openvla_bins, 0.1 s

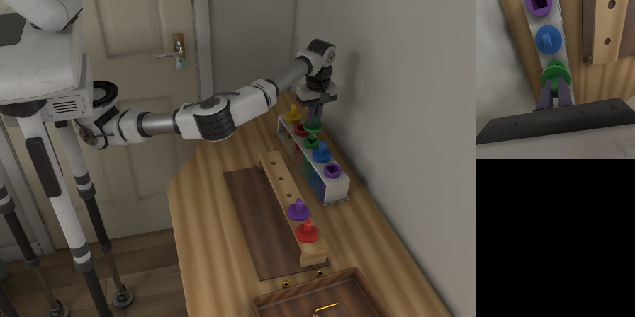R 231 -115 1350, 2 77 64, -95 21 -23, 11. Camera 943, -1 -77 -64

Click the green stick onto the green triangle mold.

128 134 134 128 128 128 0
